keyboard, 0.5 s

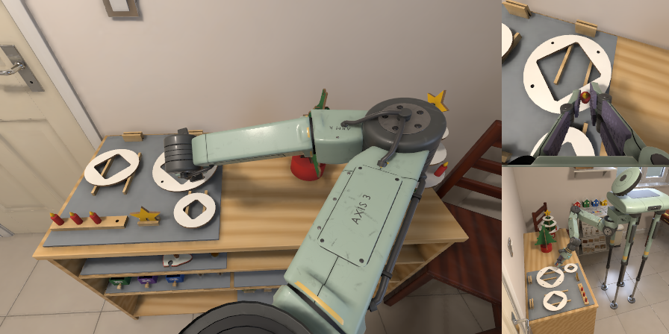R -156 505 491, -10 78 62, 95 -10 29, 15. Base. Head -3 46. Camera 595, 0 72 70, 100 0 0

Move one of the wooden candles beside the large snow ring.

> d2 f11 w4 x6
